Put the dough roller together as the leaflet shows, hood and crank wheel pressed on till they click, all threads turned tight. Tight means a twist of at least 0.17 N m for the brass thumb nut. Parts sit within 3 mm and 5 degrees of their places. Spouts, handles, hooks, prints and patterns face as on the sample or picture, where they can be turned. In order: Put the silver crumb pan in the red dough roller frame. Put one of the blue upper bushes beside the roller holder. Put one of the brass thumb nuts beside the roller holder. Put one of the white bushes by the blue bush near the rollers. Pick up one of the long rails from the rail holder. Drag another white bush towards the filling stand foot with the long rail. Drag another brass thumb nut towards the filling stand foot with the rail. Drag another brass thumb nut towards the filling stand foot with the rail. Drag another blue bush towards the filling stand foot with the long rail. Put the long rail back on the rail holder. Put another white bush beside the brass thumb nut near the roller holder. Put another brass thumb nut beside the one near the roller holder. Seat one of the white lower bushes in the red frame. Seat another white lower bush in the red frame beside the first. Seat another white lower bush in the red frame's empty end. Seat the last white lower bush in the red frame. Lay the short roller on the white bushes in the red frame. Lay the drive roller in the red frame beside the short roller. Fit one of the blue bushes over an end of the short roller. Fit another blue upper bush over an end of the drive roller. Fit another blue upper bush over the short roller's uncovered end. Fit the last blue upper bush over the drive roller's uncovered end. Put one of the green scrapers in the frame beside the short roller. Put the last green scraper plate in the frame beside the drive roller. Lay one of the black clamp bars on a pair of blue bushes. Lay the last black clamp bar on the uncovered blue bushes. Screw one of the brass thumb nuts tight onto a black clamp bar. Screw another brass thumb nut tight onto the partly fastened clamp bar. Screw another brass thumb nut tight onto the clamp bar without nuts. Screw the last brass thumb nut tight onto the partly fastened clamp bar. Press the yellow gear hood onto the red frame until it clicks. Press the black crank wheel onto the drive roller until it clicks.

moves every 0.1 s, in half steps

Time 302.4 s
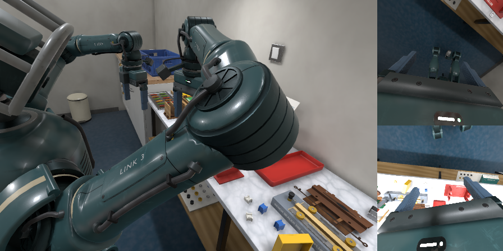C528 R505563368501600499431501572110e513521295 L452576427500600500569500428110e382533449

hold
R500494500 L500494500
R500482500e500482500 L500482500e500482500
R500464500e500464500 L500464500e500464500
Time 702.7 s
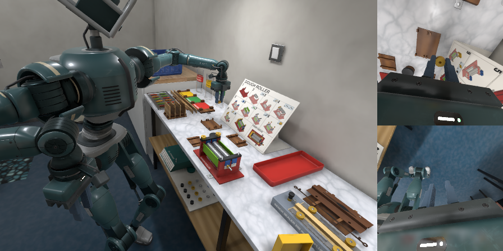C528 R439609332500600500484500401025e367555313 L549616536500600500586500550022e478555559

L507500372498428499500
L506500374498428499500
L506500374497428501500
Re501500498 L507500372499428502500e568488455
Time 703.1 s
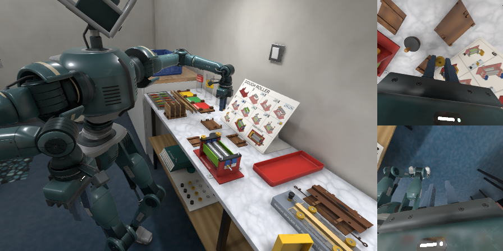C528 R439609332500600500484500401025e367555313 L551616509500600500550500587022e490554553

L506498374500428500500e570486447
L506496374500428500500e570486441
L504500373497428501500
L506500374498428499500
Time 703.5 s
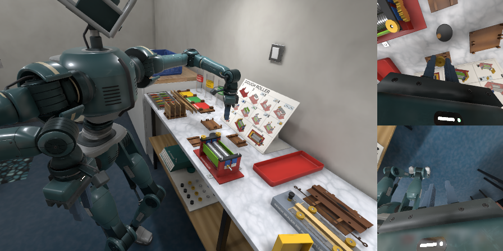C528 R439609332500600500484500401025e366556313 L552615483500600500501500600022e505551540

L506500374500428500500
L504500373500428500500
L504500373498430499500
L506498374498430499500e549494396
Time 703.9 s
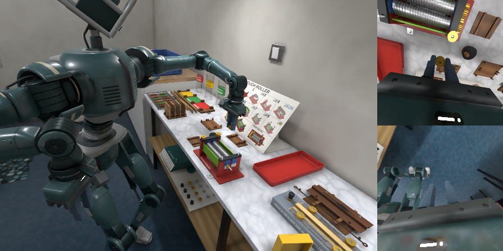C528 R439609332500600500484500401025e366556313 L553616456500600500452500588022e518551521

L506498374499428502500e540490393
L505500377499430502500
L503500389500438500500
L504496404498446499500
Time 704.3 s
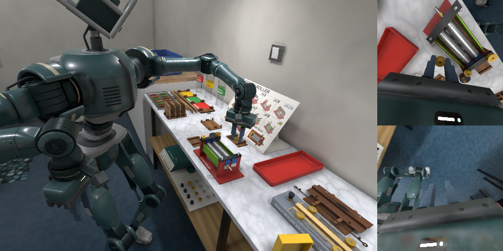C528 R439609332500600500484500401025e367556313 L555615430499600501416499554022e525550498

L503500434498462499500
L503500461498476499500
L502500482
L500500494500496500500
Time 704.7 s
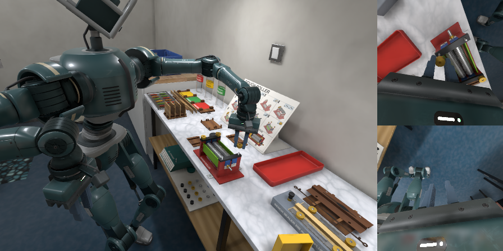C528 R439609332500600500484500401025e367556313 L555615420500600500407500536022e526550489

hold
hold
hold
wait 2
L503510503501502498500
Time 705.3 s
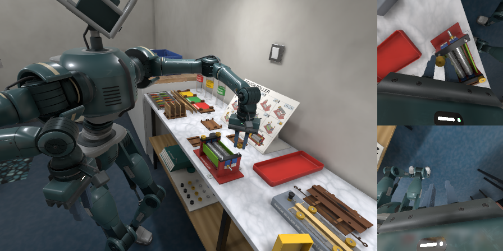C528 R439609332500600500484500401025e366556313 L555616420500600500407500536022e526550489

L504520506501504498500
L503526505
L501524503
L500520500
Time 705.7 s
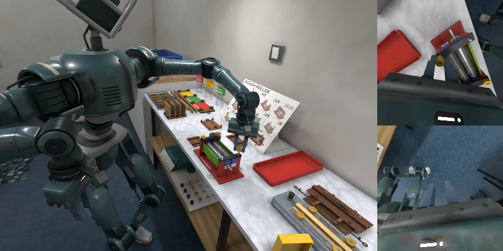C528 R439609332500600500484500401025e366556313 L556621421501600500407500538022e526552489

L501516498
hold
L500502500
hold
hold
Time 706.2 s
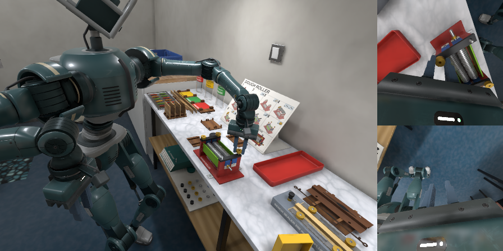C528 R439609332500600500484500401025e366556313 L556622421501600500407501538022e526553489

L500502500500528500500
L500506500500560500500
L500508500500590500500
L500506500500608500500
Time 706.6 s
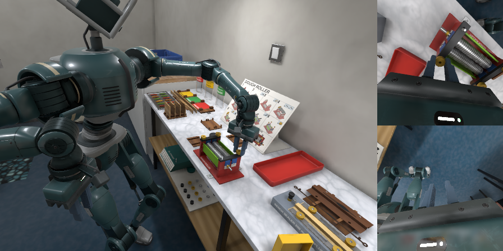C528 R439609332500600500484500401025e366556313 L556623421500600500436500576022e526554489

L499504502501616498500
L499504502501620498500
L500504500501620498500e500498500
L500504500501620498500
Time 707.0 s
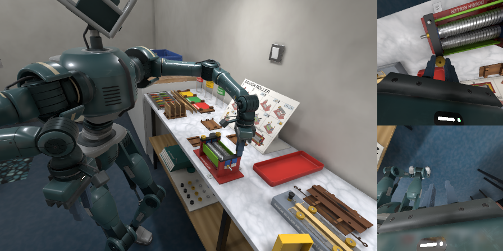C528 R439609332500600500484500401025e366556313 L556623421500600500516500599022e526555489

L500504500501620498500
L500504500501620498500
L500504500502620501500
L500504500503620499500
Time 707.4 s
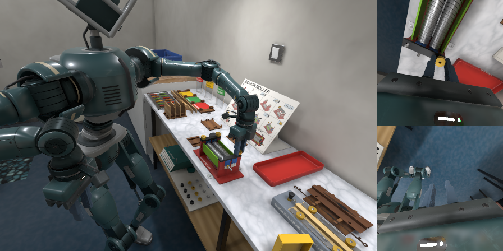C528 R439609333500600500484500401025e366555313 L556623421500600500585500552022e526555489

L500504500501620498500
L500504500500620500500
L501504498500620500500
L501504498501620498500e501494498
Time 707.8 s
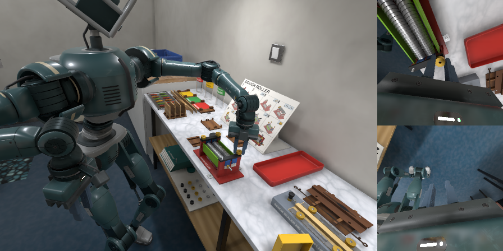C528 R439609333500600500484500401025e366555313 L556623421500600500595500469022e526556489

L501504498501620498500
L501504498500620500500
L501504498500620500500
L499504497501620498500
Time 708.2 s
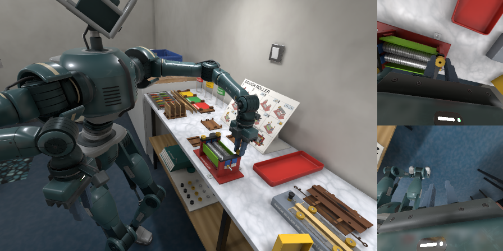C528 R439609333500600500484500401025e366556313 L556623421500600500538500407022e526555488

L498504499501620498500
L498504499500620500500
L498504499500620500500
L498504499500616500500
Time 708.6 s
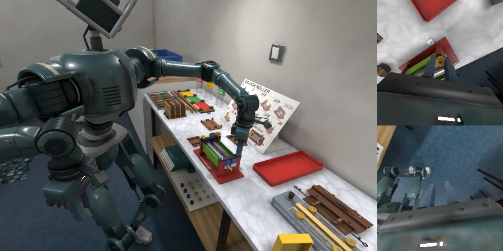C528 R439609332500600500484500401025e366556313 L556623421501600500454500411022e526556489

L498504499502600501500
L498504499500578500511e501496498
Re501492498 L498504499500544500500
hold
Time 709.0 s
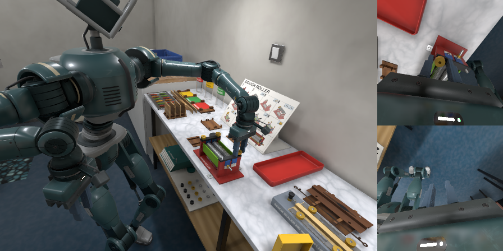C528 R439609332500600500484500401025e366556313 L556624421500600500419500442033e526556489

L500500500501502498500
L500500500500496500500
L500498500500472500500
L500498500500444500500
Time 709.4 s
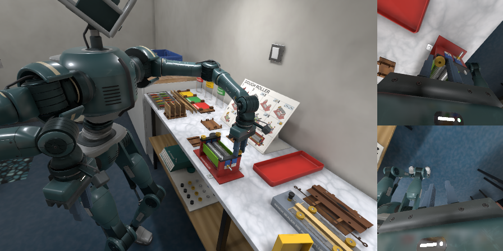C528 R439609332500600500484500401025e366555313 L556624421500600500427501432033e526555488

L500500500500414500500
L502500501500394500500
L500500500500386500500
L500500500500384500500
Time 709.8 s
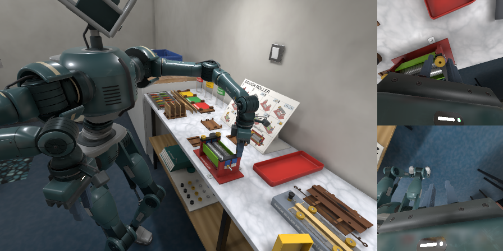C528 R439609332500600500484500401025e366555313 L556624421501600501494501400033e526555488

L500500500499384502500
L500500500497384501500
L500500500498384499500
L500500500500384500500
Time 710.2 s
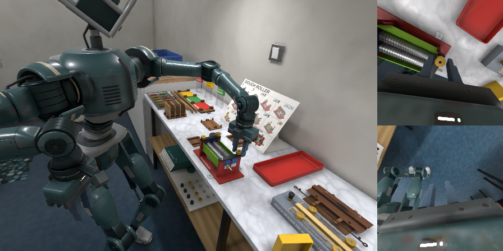C528 R439609332500600500484500401025e366555313 L556624421501600500570500429033e526556489

L500500500500384500500
L500500500500384500500
L500500500500384500500e500492500
L500500500499382502500
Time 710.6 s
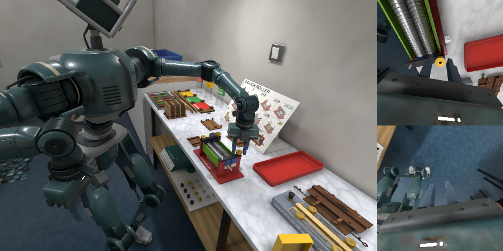C528 R439609332500600500484500401025e366555313 L556624421501600501600499505033e526555488

L500498500500382500500
L500498500500384500500
L500500500500384500500
L500500500498384499500
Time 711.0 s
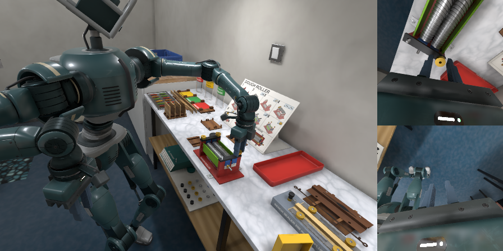C528 R439609332500600500484500401025e366556313 L556624421500600501562499578033e526555488

L500500500498384499500
L500498500500384500500
L500498500499382502500
L500500500499384502500e501492498
